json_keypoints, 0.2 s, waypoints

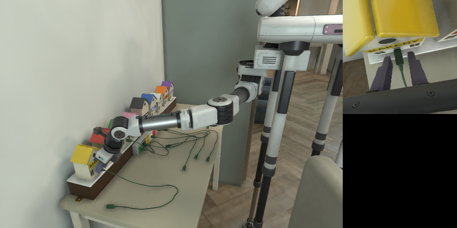R 769 525 114, 51 1 -86, 1 -100 0, 28. Base. Camera 257 1086 642, 32 -86 -40, -94 -34 -3
{"arm": {"points": [707.6, 524.1, 217.3, 768.3, 548.9, 114.0, 768.8, 501.2, 113.8]}, "base": [0.0, 0.0, 0.000]}

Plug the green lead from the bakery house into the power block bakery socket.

{"arm": {"points": [686.8, 529.1, 233.6, 746.9, 554.8, 130.1, 748.6, 507.1, 130.3]}, "base": [0.1, 0.0, 0.000]}
